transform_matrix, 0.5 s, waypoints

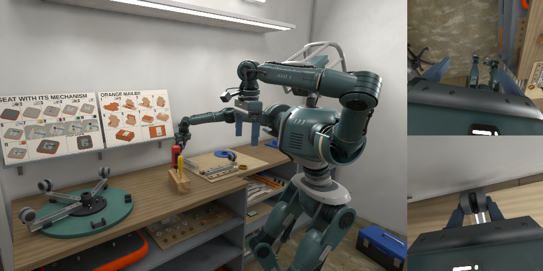R 489 -713 891, 13 -34 -93, -93 -38 1, 47. L 431 213 1202, 0 0 -100, 0 -100 0, 110. Base. Camera 771 931 1408, -26 -93 -25, -96 26 1
right matrix: 0.355 -0.925 0.134 0.489 -0.859 -0.379 -0.345 -0.713 0.370 0.008 -0.929 0.891; gripper: 0.047
left matrix: 1.000 0.000 0.000 0.431 0.000 -1.000 0.000 0.213 0.000 0.000 -1.000 1.202; gripper: 0.110
base: 0.000 0.000 0.000

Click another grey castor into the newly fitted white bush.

right matrix: 0.354 -0.926 0.133 0.489 -0.859 -0.379 -0.345 -0.711 0.370 0.008 -0.929 0.885; gripper: 0.038
left matrix: 1.000 0.000 0.000 0.430 0.000 -1.000 0.000 0.213 0.000 0.000 -1.000 1.202
